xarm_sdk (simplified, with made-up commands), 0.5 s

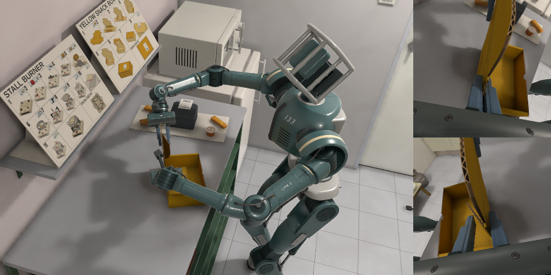R 568 -94 173, -4 77 -64, 100 0 -6, 23. L 578 86 174, -4 -76 -64, -100 1 6, 3. Base. Camera 666 1218 1308, -16 -75 -64, -99 16 5
right.set_servo_cartesian([567.8, -94.3, 173.4, -174.3, -50.0, 85.7])
right.set_gripper_position(182)
left.set_servo_cartesian([577.9, 85.6, 174.0, 174.6, -49.8, -86.2])
left.set_gripper_position(20)
base.move(0.0, 0.0, 0.0)

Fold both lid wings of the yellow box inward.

right.set_servo_cartesian([573.3, -88.3, 173.2, -174.3, -49.9, 85.1])
right.set_gripper_position(58)
left.set_servo_cartesian([577.1, 85.4, 174.0, 174.5, -50.0, -86.3])
left.set_gripper_position(0)
